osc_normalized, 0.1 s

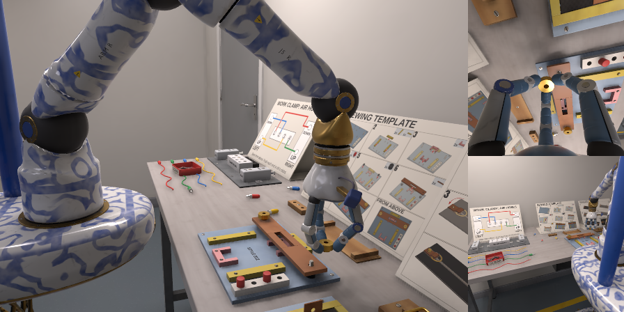R 510 -218 71, 0 -1 -100, -74 67 0, 22, tips 0 -18 146, 17 10 146, -16 9 146. Base. Camera 177 -697 360, 31 93 -22, 95 -32 0

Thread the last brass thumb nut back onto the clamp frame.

[-0.031, 0.005, -0.019, 0.000, 0.000, 0.000, 0.90, 0.000, 0.000, 0.000, 0.000, 0.000, 0.000, 0.000, 0.000, 0.000, 0.000, 0.000, 0.000]
